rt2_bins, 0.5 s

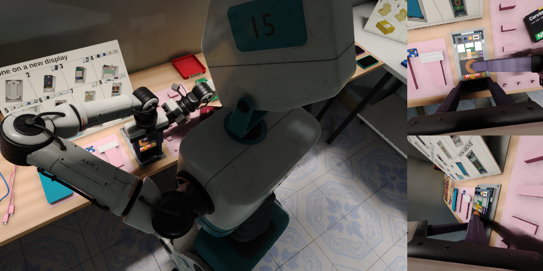R 385 61 856, 18 84 -51, -10 -50 -86, 0. L 339 87 852, 0 0 -100, -21 -98 0, 69. Base. Camera -91 364 1665, 35 -47 -81, -69 -71 12

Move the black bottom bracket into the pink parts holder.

0 128 128 128 128 128 128 255 128 128 132 128 128 128 142 128 128 128
